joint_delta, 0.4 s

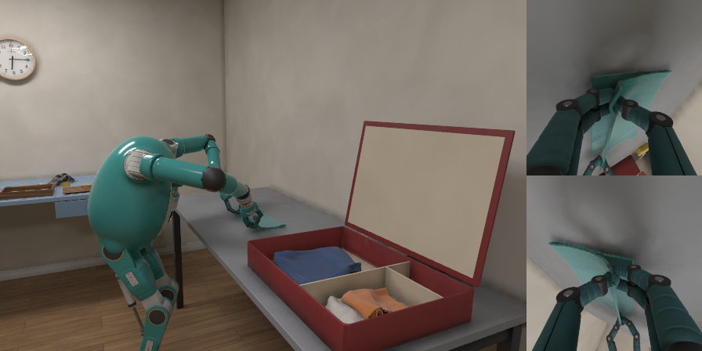R joints 93 51 -89 103 68 -35 -119, 519 4 34, 27 53 -80, -86 -24 -45, 0, tips 0 -5 142, 12 6 144, -12 6 144. L joints 91 79 -100 137 -150 60 123, 440 229 37, 54 -6 -84, 79 39 48, 0, tips 0 6 143, 12 -8 145, -12 -7 145. Torso joints 438. Base. Camera 464 -1794 608, 5 98 -18, 100 -5 0

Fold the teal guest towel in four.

R505502499500516497491519t500485503i500513503m500513503 L503505501501512493494519t500514503i500489502m500487502 B500500500
